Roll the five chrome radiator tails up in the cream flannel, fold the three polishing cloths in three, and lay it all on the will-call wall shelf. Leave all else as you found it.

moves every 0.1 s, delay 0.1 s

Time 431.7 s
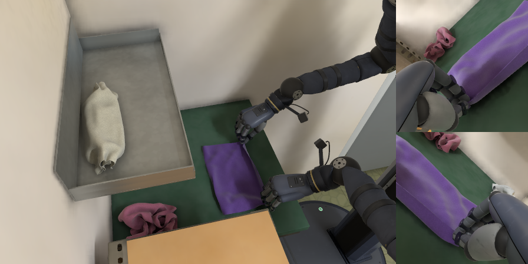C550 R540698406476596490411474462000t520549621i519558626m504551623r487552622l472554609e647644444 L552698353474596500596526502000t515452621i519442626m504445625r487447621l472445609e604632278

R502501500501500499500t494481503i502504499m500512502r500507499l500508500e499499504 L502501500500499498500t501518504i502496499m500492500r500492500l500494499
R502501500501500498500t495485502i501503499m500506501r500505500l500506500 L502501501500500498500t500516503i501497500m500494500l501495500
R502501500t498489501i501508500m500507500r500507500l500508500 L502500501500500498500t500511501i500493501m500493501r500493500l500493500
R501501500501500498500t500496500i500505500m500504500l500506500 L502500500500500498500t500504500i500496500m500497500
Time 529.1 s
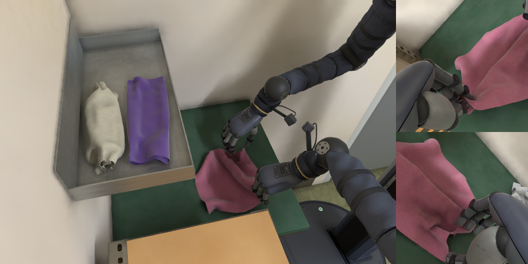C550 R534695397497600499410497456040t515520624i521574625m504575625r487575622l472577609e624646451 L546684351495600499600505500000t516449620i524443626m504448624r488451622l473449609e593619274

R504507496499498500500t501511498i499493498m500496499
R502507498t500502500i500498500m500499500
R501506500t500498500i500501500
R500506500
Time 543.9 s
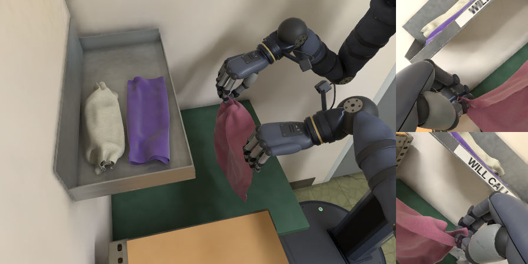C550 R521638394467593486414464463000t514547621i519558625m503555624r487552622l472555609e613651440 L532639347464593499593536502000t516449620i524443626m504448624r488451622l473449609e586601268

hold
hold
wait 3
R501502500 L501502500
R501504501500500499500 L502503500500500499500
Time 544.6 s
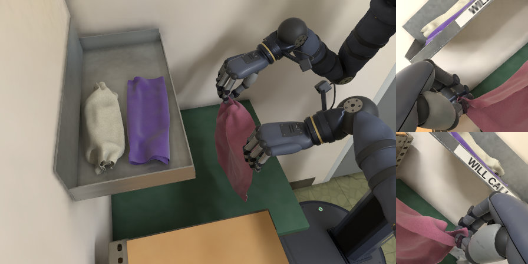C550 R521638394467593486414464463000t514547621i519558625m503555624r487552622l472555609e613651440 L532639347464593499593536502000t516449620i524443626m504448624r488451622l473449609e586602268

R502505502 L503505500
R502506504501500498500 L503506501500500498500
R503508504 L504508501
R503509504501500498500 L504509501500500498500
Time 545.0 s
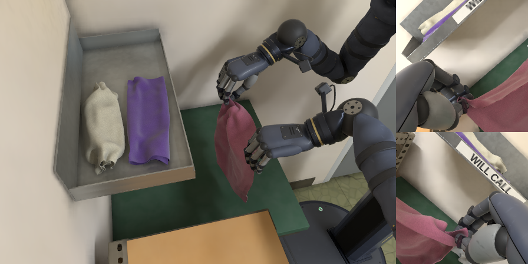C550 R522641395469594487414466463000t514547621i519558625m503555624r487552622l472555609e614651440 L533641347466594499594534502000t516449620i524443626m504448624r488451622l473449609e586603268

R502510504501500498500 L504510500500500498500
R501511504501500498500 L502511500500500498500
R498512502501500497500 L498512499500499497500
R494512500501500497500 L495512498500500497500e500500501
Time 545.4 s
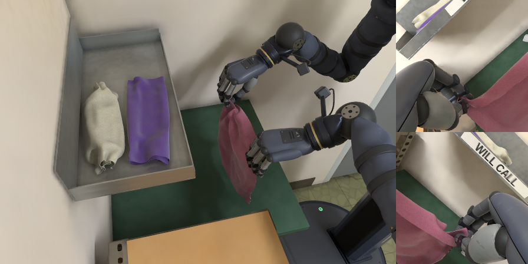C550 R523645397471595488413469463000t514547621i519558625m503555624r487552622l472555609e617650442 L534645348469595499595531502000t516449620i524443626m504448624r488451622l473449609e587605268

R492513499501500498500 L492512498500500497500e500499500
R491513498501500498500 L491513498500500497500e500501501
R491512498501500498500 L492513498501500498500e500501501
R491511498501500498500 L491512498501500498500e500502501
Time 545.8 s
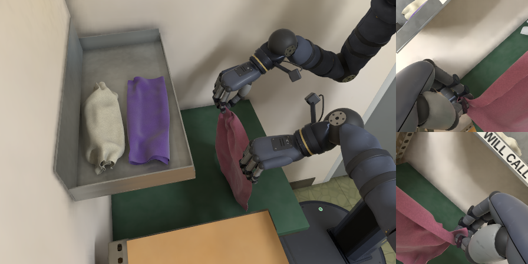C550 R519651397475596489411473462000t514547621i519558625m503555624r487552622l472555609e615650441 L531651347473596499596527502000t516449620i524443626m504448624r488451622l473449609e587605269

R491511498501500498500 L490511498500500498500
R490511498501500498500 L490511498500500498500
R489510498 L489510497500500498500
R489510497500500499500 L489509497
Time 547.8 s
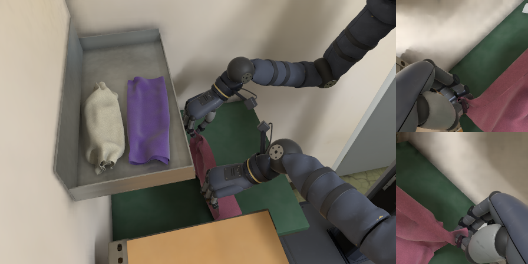C550 R499671392486599494409484461000t514547621i519558625m503555624r487552622l472555609e598649434 L511671342484599500599516503000t516449620i524443626m504448624r488451622l473449609e585608275

hold
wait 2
R498501499
R495503497
R491505496500499499500 L499500500500499499500
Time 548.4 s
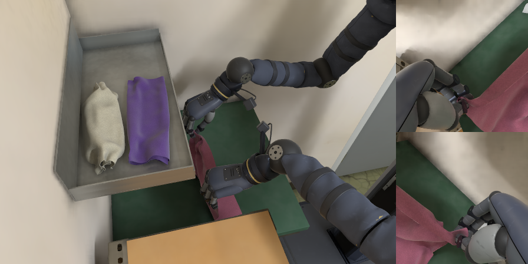C550 R498671392486599494409484461000t514547621i519558625m503555624r487552622l472555609e597649434 L511671342484599500599516503000t516449620i524443626m504448624r488451622l473449609e585609275

R489506495 L499501499
R488506495500499500500 L499501499499499500500
R489506494500499500500
R489506494500499500500 L500500500500499500500
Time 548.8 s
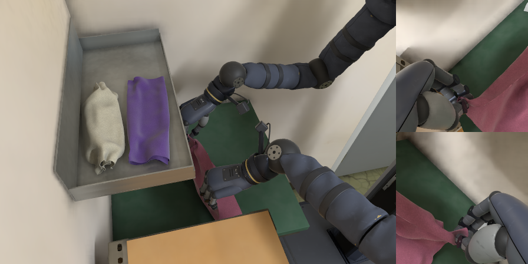C550 R494674390487599494410485460000t514547621i519558625m503555624r487552622l472555609e593649432 L510671341485599499599515504000t516449620i524443626m504448624r488451622l473449609e585609276

R489506495500499500500
R491505496 L500500500500499500500
R494504497
R497501498500499500500 L500500500
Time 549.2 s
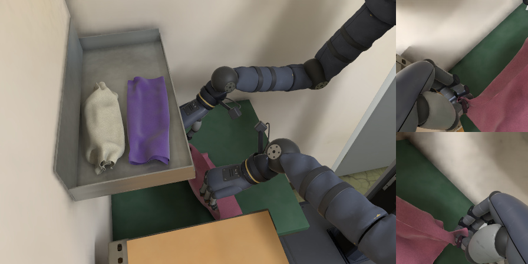C550 R489677387487599494410486459000t514547621i519558625m503555624r487552622l472555609e589647430 L510672341485599499599515505000t516449620i524443626m504448624r488451622l473449609e585609276

R499500500
R500500500500500500500
hold
hold
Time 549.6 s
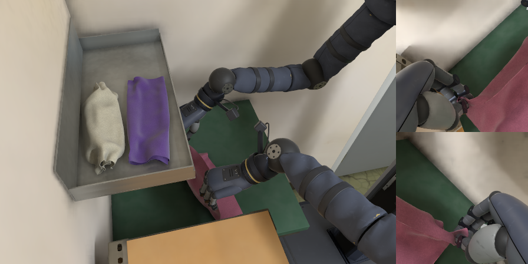C550 R488677387487599494410486458000t514547621i519558625m503555624r487552622l472555609e588647430 L510672341485599499599515505000t516449620i524443626m504448624r488451622l473449609e585609276

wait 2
R502500501 L502500501
R504500502 L504501501
R505500503 L506501502500499500500
R506501503 L507501503
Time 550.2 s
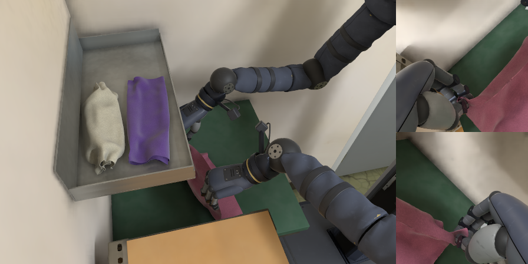C550 R489677387487599494410486458000t514547621i519558625m503555624r487552622l472555609e589647430 L511672342485599499599515505000t516449620i524443626m504448624r488451622l473449609e585609276

R507501503 L509501504
R508501503500500501500e510503500 L510502504
R510501504 L512502504500499500500
R511501504 L513503504e502502499
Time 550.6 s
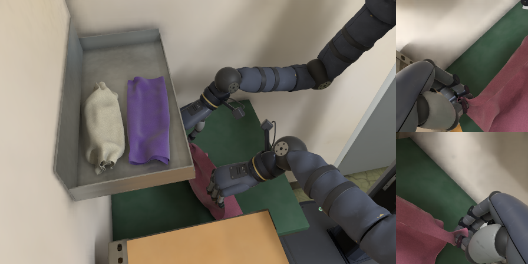C550 R493678389487599494410485458000t514547621i519558625m503555624r487552622l472555609e592648431 L515672343485599499599515506000t516449620i524443626m504448624r488451622l473449609e586611276

R512502505 L514504505e501502500
R511503505500500501500 L513504506500499501500
R511505505 L513506506
R511505505499500501500 L513508505
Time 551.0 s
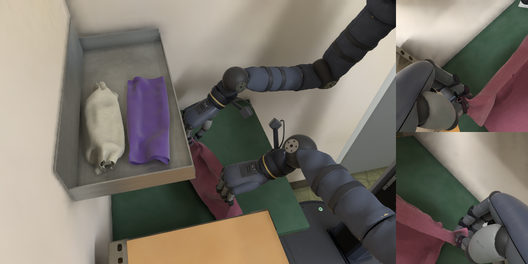C550 R497679391486599494411484458000t514547621i519558625m503555624r487552622l472555609e598650433 L521674346484599499598516508000t516449620i524443626m504448624r488451622l473449609e587612276

R511506505 L512509505
R511507505 L512509505500500501500
R510508504 L512509506500499501500
R510508504500500501500 L512508505500499501500
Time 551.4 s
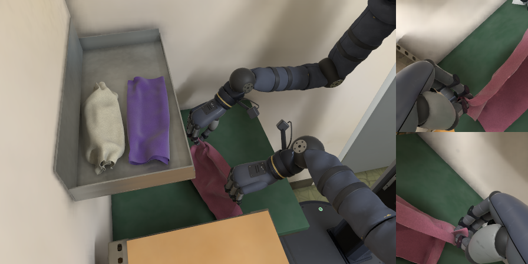C550 R502682393485599493411483458000t514547621i519558625m503555624r487552622l472555609e603650435 L526678348483599499598517508000t516449620i524443626m504448624r488451622l473449609e589616277

R510507505 L512508506500500501500e503505503
R511507505499500501500 L512509505e502505503
R511507504 L512510505500499501500e504508504
R510508504500500501500 L511511504500499501500e505508504
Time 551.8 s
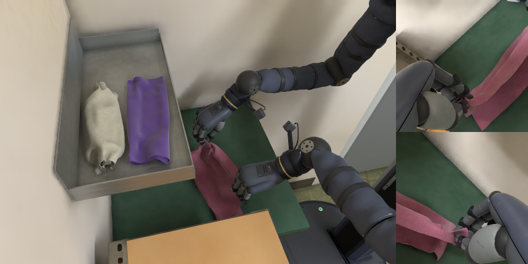C550 R507685395483598492411481458000t514547621i519558625m503555624r487552622l472555609e609651437 L532682350482598498598518509000t516449620i524443626m504448624r488451622l473449609e590619278

R508508504 L510511504500500501500
R508510503500500501500 L509512503500500501500
R508511503 L508513503
R508511503499500501500 L508513503500500501500
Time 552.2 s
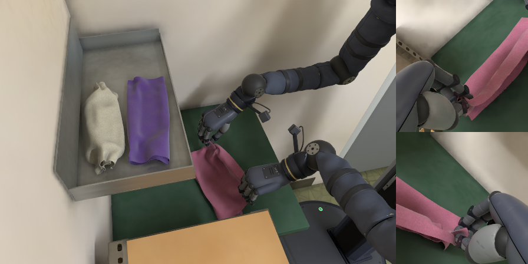C550 R511689397482598492411480458000t514547621i519558625m503555624r487552622l472555609e614650439 L536687352480598498598520509000t516449620i524443626m504448624r488451622l473449609e593623280

R507510503 L509513503
R507509503 L508512503500500501500
R506509502500500501500 L507510503500500501500
R505508501 L506509502
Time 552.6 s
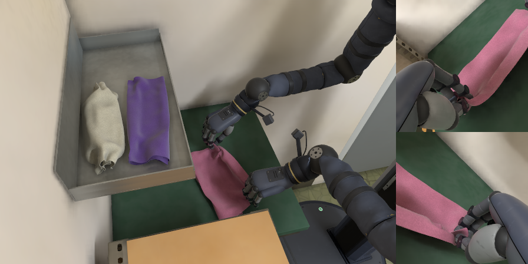C550 R514693398481598491411479459000t514547621i519558625m503555624r487552622l472555609e618650440 L539693353479598498597521509000t516449620i524443626m504448624r488451622l473449609e595626282

R505506501 L505508502500500501500e500502503
R504505501 L504507502e500502503
R503504501499500501500 L503505501
R502503501 L503504501
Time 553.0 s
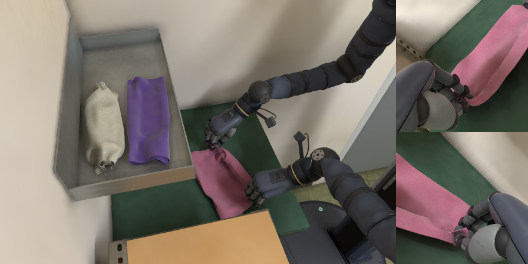C550 R515696398480598491412478459000t514547621i519558625m503555624r487552622l472555609e620650441 L541696354478598498597522509000t516449620i524443626m504448624r488451622l473449609e596628283

R502502501
hold
hold
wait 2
Rt505520490i501483494m501494498r500501500 L501500500t503482490i496519491m500506497
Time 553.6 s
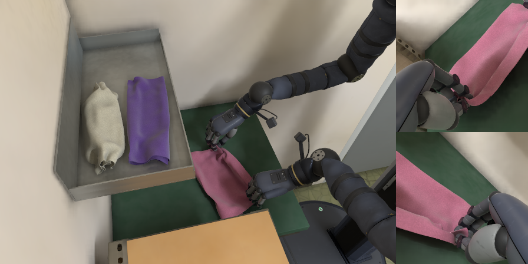C550 R516697399480597490412477459000t514547621i519558625m503555624r487552622l472555609e621650441 L542697354478598498597522509000t516449620i524443626m504448624r488451622l473449609e597628284

R501500500500500499500t503508497i501490497m501499500r500504500l500503500 L502501500t501494497i496511495m500501499r499496500l499496500
R501501500501500499500t502492502i501498500m500503501r500507500l500506500 L502501500t499511503i497502498m500494501r499490500l500493500
R501501501t500486503i500503500m500505501r500508500l500507500 L502500500500500499500t499516504i496500499m500493501r500490500l499491500
R502501501t501483503i500505500m500507501r500507500l500507500 L502500500t500522505i497496499m500489501r500492500l500493500
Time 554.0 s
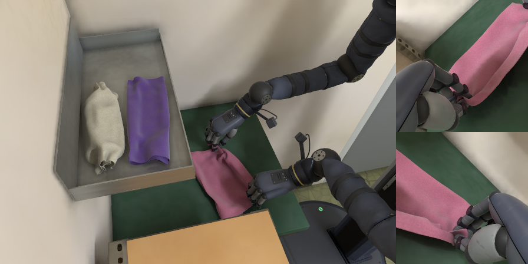C550 R516697399480598491412478459000t515543622i521558625m504557625r487557622l472559609e621650441 L542697355478598498597522509000t516452620i523441626m504446624r487445622l472444609e597629284

R502500501500500499500t500488502m500505500r500504500 L501500500t499518504m500492501r500495500l500494500
R502500500t500493501i500505500m500505500r500505500l500506500 L501501500499500499500t500510501i499493500m500493500r500494500l500492500
R501500500501500499500 L502501501t500503500m500497500r500495500
R501501500t500497500i500505500m500505500r500505500l500505500 Lt500502499i500495500m500496500r500494500l500493500
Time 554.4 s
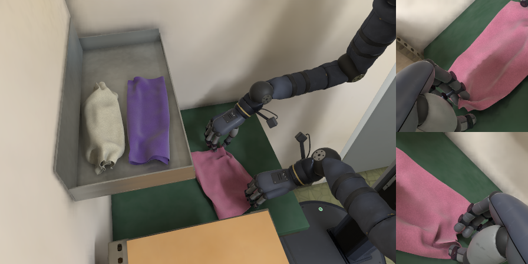C550 R517697399481598491411479459020t515529625i521564625m504564625r487564622l472566609e622650441 L543698355479598497597521509022t515473625i521436625m504435625r487437622l472435609e597629284

R501500500 L502500500501501499500
R502501501500500499500t500496500i500505500m500505500r500505500l500505500 L502500500t500504500i500495500m500495500r500495500l501495500
L501501500m500497500
Rt500497500 Ll500498500
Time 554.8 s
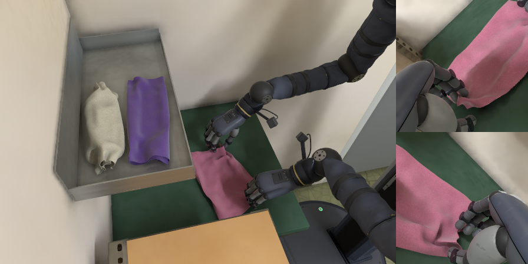C550 R518698399483598492411481458028t515525625i521569625m504569625r487569622l472571609e622650441 L544698355480598498598520509029t515475624i521431625m504431625r487431622l473429609e597629283

hold
hold
hold
hold
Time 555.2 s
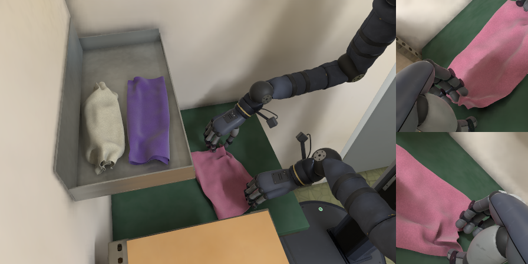C550 R518698399483598492411481458032t515523625i521570625m504570625r487571622l472573609e622650441 L544698355480598498598520509032t515476624i521429625m504430625r487429622l472427609e597629283

hold
hold
R502498500m500501500r500501500 L502498500500500499500t500501500m500499500r500499500l500499500
R503496500501500499500t500499500i500501500l500501500 L503495501t500502500i500499500m500498500r500498500l500498500
R503495501m500501500r500501500 L503493501500499499500
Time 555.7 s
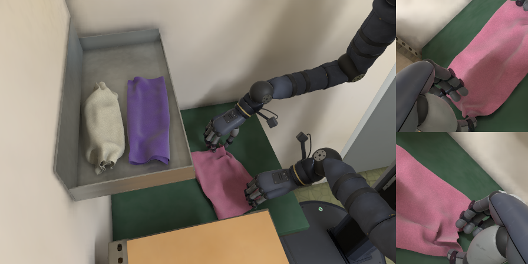C550 R518697399483598492411481458032t515523625i521570625m504570625r487571622l472573609e622650441 L544698355481598498598519509032t515477624i521429625m504430625r487429622l472427609e597629283

R503493501500499499500t500498500i500502500m500502500r500502500l500502500 L503492501500499498500t500502500i500498500m500498500r500498500l500498500
R504492501501499498500 L502491500500500497500
R503490500501500498500t500498500i500502500l501502500 L501490500500500497500
R499489499501500497500 L498488499500499497500e493493498
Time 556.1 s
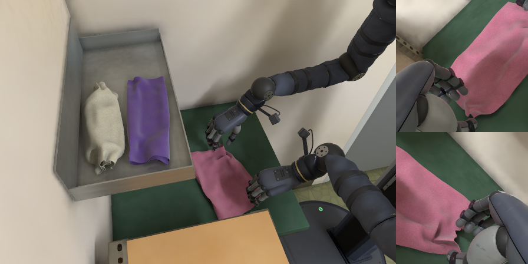C550 R520695400485599493411483457035t515522624i521572625m504572625r487573622l472574609e622650442 L546694355484599498598516509036t515479624i521428625m504428625r487427622l472425609e597628282

R496488498501499497500 L495487498500499497500e492491497
R493487497501499497500 L492486497500500497500
R492487497501499497500 L491487497500499497500
R491487496502499498500 L491489496500499497500
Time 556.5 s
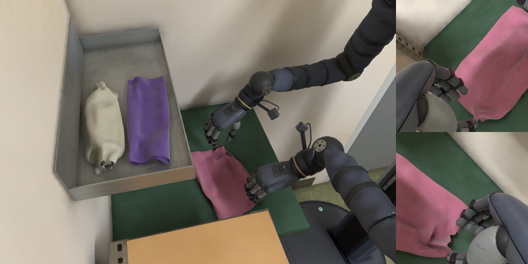C550 R518689399489599495411488457037t515521624i521573625m504573625r487573622l473576609e618650442 L544689354488599498599512510037t515479624i521427625m504427625r487427622l472425609e594625281

R491489496502499498500 L490491496500499497500
R489494496501500498500 L487495495
R487498495500500498500 L485499494501500499500
R486500493500499498500 L484501493501500498500
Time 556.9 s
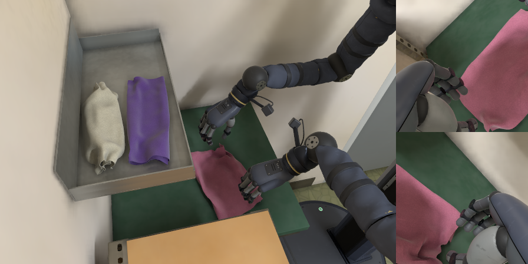C550 R514685398492600497411492456037t515521624i521573625m504573625r487573622l473576609e611650441 L539685353492600498599508512037t515479624i521427625m504427625r487427622l472425609e592622280

R486501493501499498500 L484501493e494493500
R485501494 L485501494500499499500
R486501494501500499500 L485501494500499499500
R486501494 L485501494500500499500
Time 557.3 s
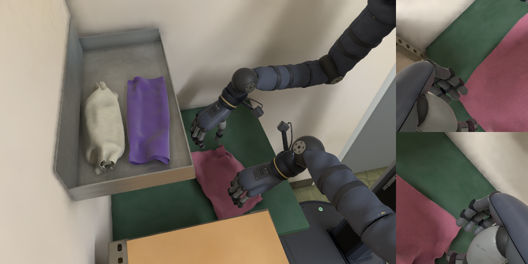C550 R508685395495600497411494455037t515521624i521573625m504573625r487573622l473576609e604650438 L532685350495600499599505512037t515479624i521427625m504427625r487427622l472425609e590619280

R486502495501499499500 L485502494500500499500
R487504495 L486504494500499499500
R489507495 L487506495
R490509496 L488508495500500500500
